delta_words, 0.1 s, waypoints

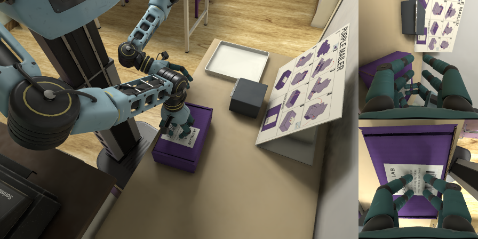R -34 646 400, 3 100 -1, -94 3 33, 19, tips 19 -18 131, 19 18 131, -19 17 131, -19 -18 131. L -4 586 545, 87 38 -31, 36 -93 -13, 16, tips 19 16 131, 19 -16 131, -19 -16 131, -19 16 131. Base. Camera 1535, -4 83 56, 100 5 0

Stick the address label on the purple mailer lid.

R left 13 down 6 away 1 tipright 1 open 1t500500500i500500500m500501500r500500500 L left 1 tipaway 0 close 1t500500500i500500500m500500500r500499499 B500500500
